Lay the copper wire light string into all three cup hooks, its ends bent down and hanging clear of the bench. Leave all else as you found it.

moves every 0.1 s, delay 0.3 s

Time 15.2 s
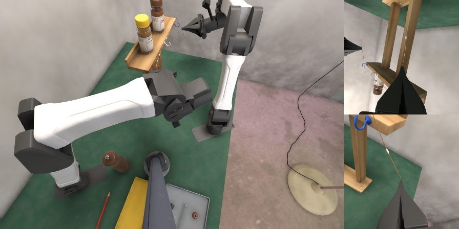C562 R511598421406533507488449585000 L488599337470534589406506466000

R505525499495500500500
R503529493493500501500
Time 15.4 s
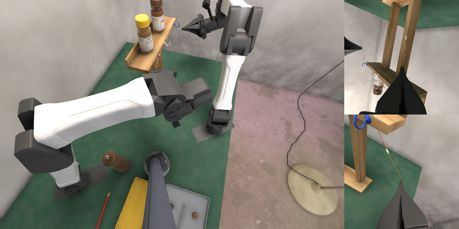C562 R511599421406533507488449585000 L488599337470534589406506466000

R501531489490500502500
R502530484489500503500
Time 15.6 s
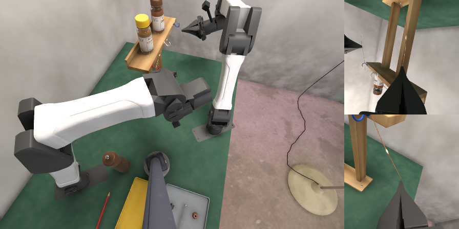C562 R512602421406533506488450586000 L488599337470534589406506466000

R503526479487501504500
R499520474485500505500
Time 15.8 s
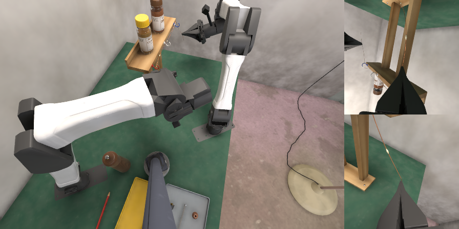C562 R512605420406533505488453587000 L488599337470534589406506466000

R493514469482500507500
R488507468480500508500
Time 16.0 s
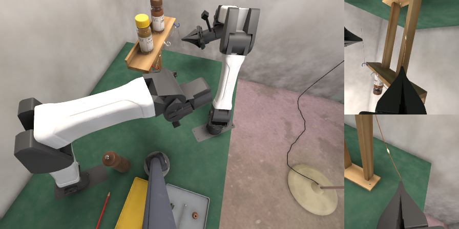C562 R512611416405531502489461591000 L488599337470534589406506466000

R486505468479500507500
R484503470479500507500
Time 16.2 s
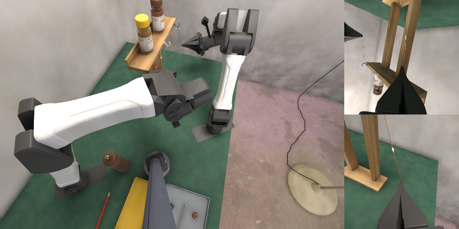C562 R511615411404528498490471595000 L488599337470534589406506466000

R485500473480501506500
R488499478483501505500
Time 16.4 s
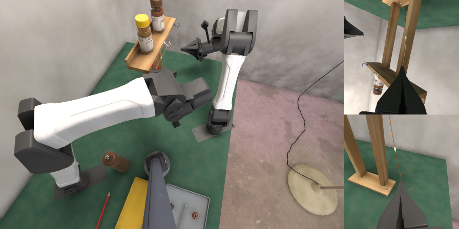C562 R510616408403525496491480597000 L488599337470534589406506466000

R492498484488500504500
R495498491
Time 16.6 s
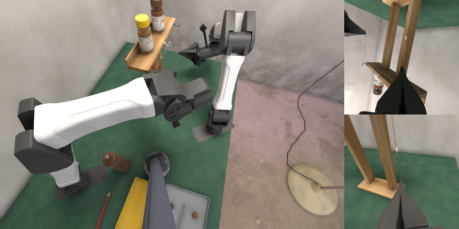C562 R507617402402519493492495600000 L488599337470534589406506466000

R497498494497500501500
hold
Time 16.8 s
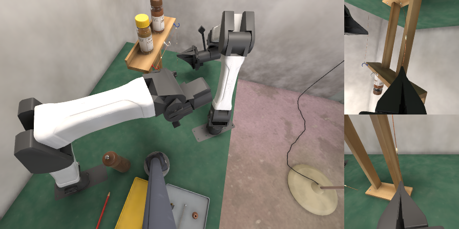C562 R505617399402517492493501600000 L488599337470534589406506466000

hold
hold
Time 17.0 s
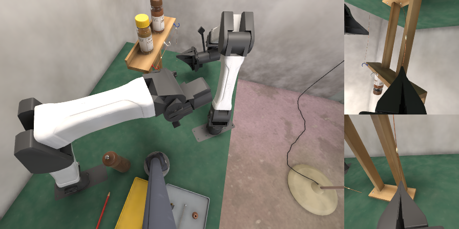C562 R505617398402515492492505600000 L488599337470534589406506466000

R499498498501500500540 L500502502501499501540
hold
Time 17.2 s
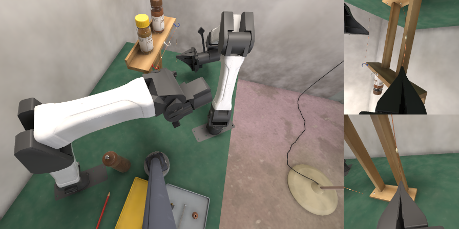C562 R505617398402515492493506600000 L488599337470534589406506466000

hold
L499501502500499501500
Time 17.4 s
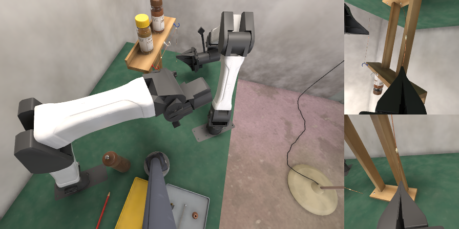C562 R505617398402515492493506600009 L488599337470534589406506466005

hold
hold
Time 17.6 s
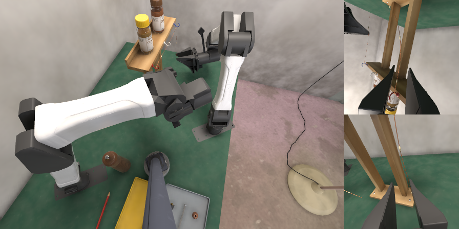C562 R505617398402515492493506600039 L488599337470534589406506466037

R502499499 L501498499501500500500
R510500498501502499500 L502492493501502499500
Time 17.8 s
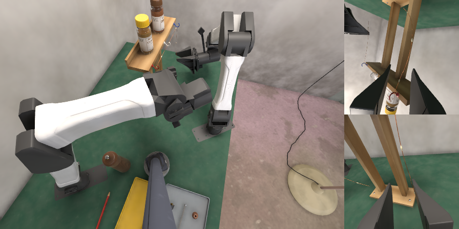C562 R505617398402515492493506600040 L488600337470534589406506466040

R520503497501505498500 L502484485501504499500
R532506496500508496500 L503474475502507498500
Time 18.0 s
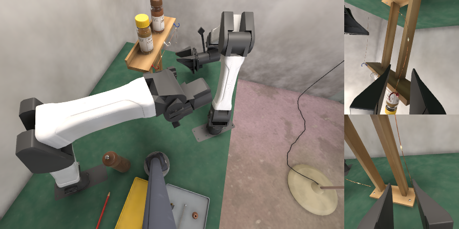C562 R505617398401515492493505600040 L488599337470534589406506466040

R537507495500509495500 L503467469502508496500
R536506494501508495500 L501464469503509495500
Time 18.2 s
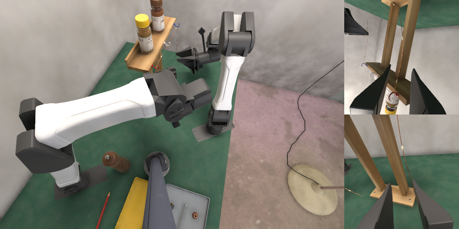C562 R506617398401516493494505600040 L488599336470534589406505467040

R531505494501507495500 L498467473503507495500
R524505494501505496500 L496474480502506496500
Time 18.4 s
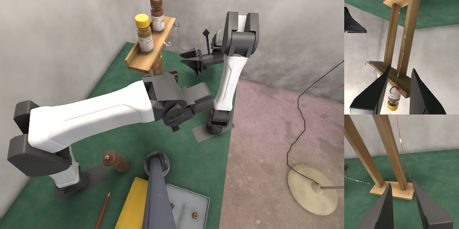C562 R512619398402518499500506600040 L489597331474534590404505471040

R516503495 L496483487
hold
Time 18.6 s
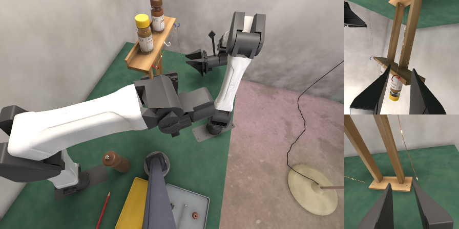C562 R519620397402521505506505600040 L490590325481534592403508477040

hold
hold
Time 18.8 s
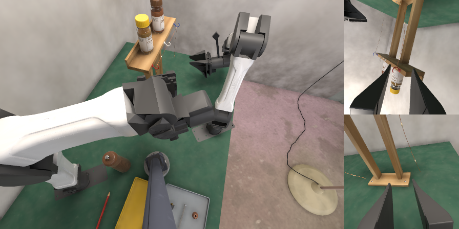C562 R522621397403522507508505600040 L489588323484534593403510479040

hold
hold
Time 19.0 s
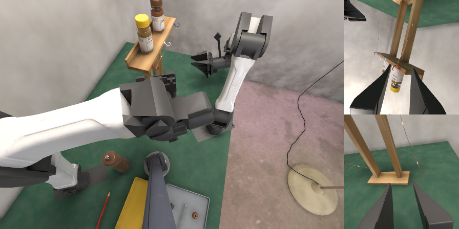C562 R523621396403522507509504600040 L489588322484534593402509480040

R500500497
hold
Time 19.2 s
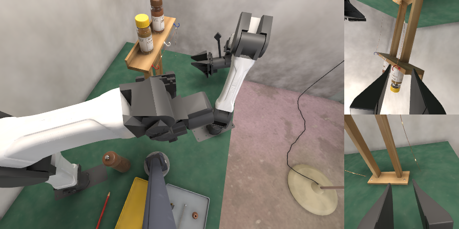C562 R523621396403522508509504600040 L489588322484534593402509480040

hold
hold
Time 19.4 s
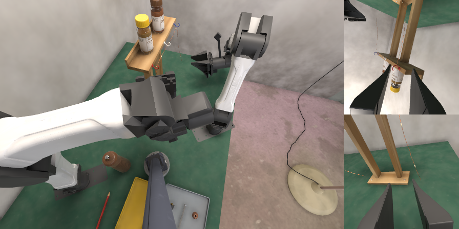C562 R523621396403522507509504600040 L489588322484534593402509480040

hold
hold
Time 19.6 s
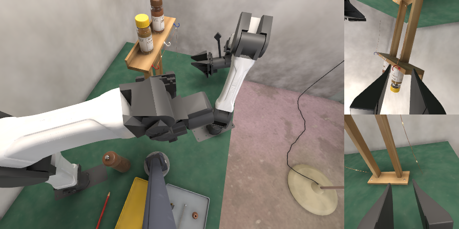C562 R523621396403522508509504600040 L489588322484534593402509480040

hold
hold
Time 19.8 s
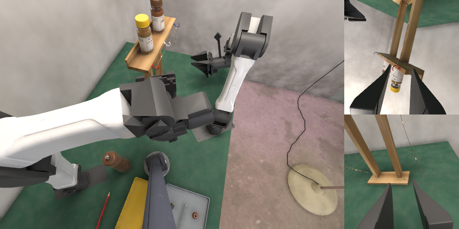C562 R523621396403522508509504600040 L489588322484534593402509480040

hold
hold
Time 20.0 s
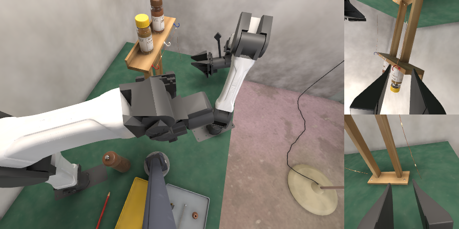C562 R523621396403522508509504600040 L489588322484534593402509480040

hold
hold
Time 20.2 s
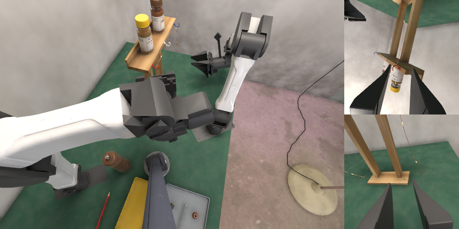C562 R523621396403522508509504600040 L489588322484534593402509480040

hold
hold
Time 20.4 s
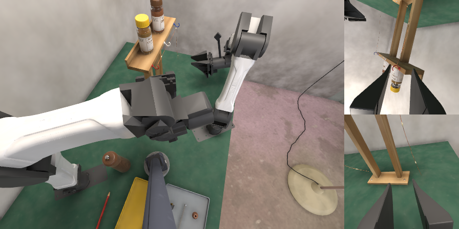C562 R523621396403522508509504600040 L489588322484534593402509480040

hold
hold
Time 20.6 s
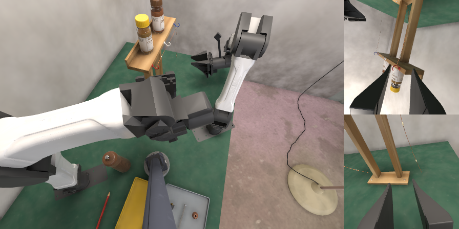C562 R523621396403522508509504600040 L489588322484534593402509480040

hold
hold
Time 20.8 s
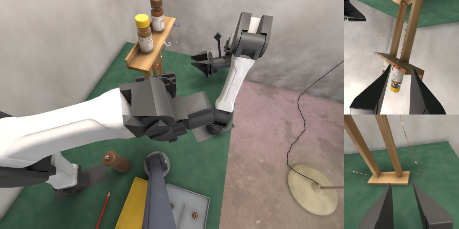C562 R523621396403522508509504600040 L489588322484534593402509480040

hold
hold
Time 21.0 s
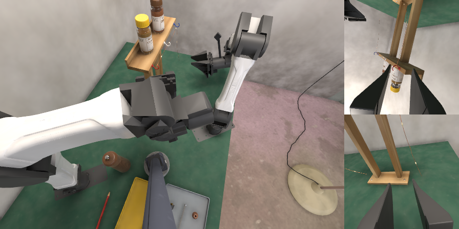C562 R523621396403522508509504600040 L489588322484534593402509480040

hold
hold
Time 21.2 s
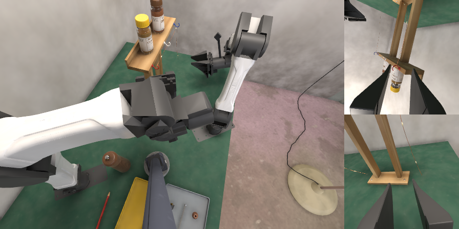C562 R523621396403522508509504600040 L489588322484534593402509480040

hold
hold
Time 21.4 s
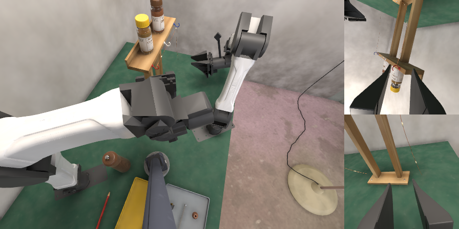C562 R523621396403522508509504600040 L489588322484534593402509480040

hold
hold
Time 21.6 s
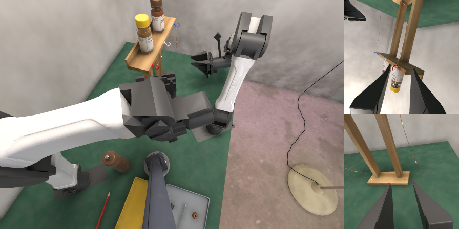C562 R523621396403522508509504600040 L489588322484534593402509480040

hold
hold
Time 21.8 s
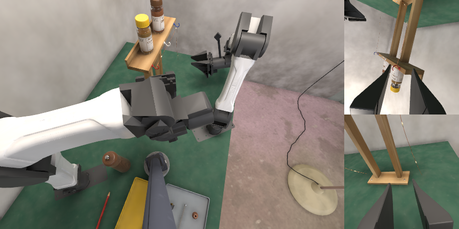C562 R523621396403522508509504600040 L489588322484534593402509480040

done
